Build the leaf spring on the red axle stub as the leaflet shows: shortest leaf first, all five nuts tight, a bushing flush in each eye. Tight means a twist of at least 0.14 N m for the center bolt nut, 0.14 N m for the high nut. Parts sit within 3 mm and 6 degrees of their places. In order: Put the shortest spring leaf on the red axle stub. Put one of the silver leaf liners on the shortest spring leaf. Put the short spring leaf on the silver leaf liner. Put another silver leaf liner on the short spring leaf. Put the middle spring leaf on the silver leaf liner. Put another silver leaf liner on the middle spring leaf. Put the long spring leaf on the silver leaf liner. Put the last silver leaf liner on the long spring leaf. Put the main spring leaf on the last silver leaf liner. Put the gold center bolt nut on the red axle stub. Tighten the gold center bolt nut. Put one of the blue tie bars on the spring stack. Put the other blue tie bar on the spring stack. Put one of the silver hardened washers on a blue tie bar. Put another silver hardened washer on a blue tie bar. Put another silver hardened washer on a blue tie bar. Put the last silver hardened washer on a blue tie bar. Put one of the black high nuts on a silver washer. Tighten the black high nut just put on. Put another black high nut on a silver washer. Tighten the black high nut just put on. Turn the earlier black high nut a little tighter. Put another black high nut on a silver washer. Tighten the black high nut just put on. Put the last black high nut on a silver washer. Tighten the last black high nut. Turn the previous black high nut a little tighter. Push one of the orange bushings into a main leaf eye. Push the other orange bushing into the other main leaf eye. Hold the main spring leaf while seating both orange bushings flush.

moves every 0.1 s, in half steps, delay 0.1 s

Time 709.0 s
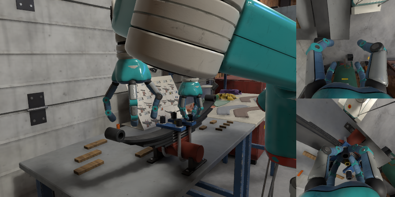C510 R536552449500600500429500430021t500483623i518500623m500518623r483500623e580506507 L489531374500600500600500510077t500545623i545500623m500455623r455500623e507491305

R502498499502590499500t500499500i495500500m500496500r500500499
R502498499502604499500t500502500i499500500m500499500r503500499e497508497
R502498499500606500500t500511495i487500493m500487493r515500492
R502498499500606500500t500518490i478500486m500477486r525500485
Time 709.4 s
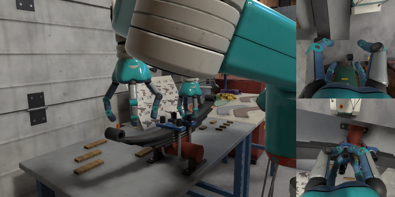C510 R536552449500600501401500483019t500483624i515500624m500516624r484500624e579506506 L490531374500600500600500509077t500545623i545500623m500455623r455500623e507491306

R502496499500606500500t500518489i477500485m500476485r526500484
R502496499500606500500
R500494500498606501500
R502494499498606501500r524500485
